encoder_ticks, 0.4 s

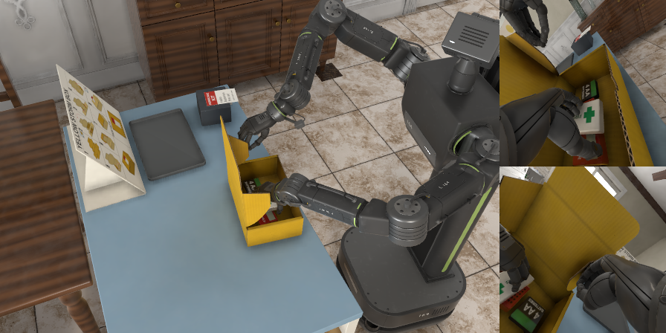R joints 121 32 -125 102 58 -47 83, 616 -101 994, 24 3 -97, 96 12 24, 0, tips 15 41 97, 17 49 102, 3 54 103, -11 60 102, -23 62 92. L joints 91 28 -104 80 105 -38 -17, 596 29 872, 3 -5 -100, -47 88 -6, 65, tips 13 -2 104, 18 -86 104, 3 -73 104, -10 -76 102, -23 -76 91. Torso joints 649. Base. Camera 867 895 2046, -16 -65 -74, -97 25 -1
3429,2407,622,3214,2709,1513,2989,0,15,41,97,17,49,102,3,54,103,-11,60,102,-23,62,92,3086,2368,863,2955,3239,1620,1852,65,13,-2,104,18,-86,104,3,-73,104,-10,-76,102,-23,-76,91,649,0,0,2048

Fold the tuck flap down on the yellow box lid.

3525,2486,691,3299,2813,1472,2871,28,12,19,105,17,60,105,3,60,106,-11,60,102,-23,62,92,3148,2470,913,3051,3293,1540,1808,62,13,-3,104,18,-76,105,3,-77,105,-10,-76,102,-23,-77,91,649,0,0,2048
